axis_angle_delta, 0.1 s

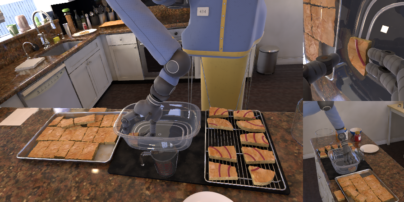R 780 -150 57, 29 -51 -81, -39 71 -58, 49, tips 0 -37 176, 15 35 178, -15 35 178. Base. Camera 1229 297 615, -67 -49 -55, -50 85 -15

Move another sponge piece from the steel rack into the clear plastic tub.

position: 0.0 0.0 0.3; gripper: 4.9; thumb: 0.0 0.0 0.0; index: 0.0 -0.1 0.0
base: 0.0 0.0 0.0
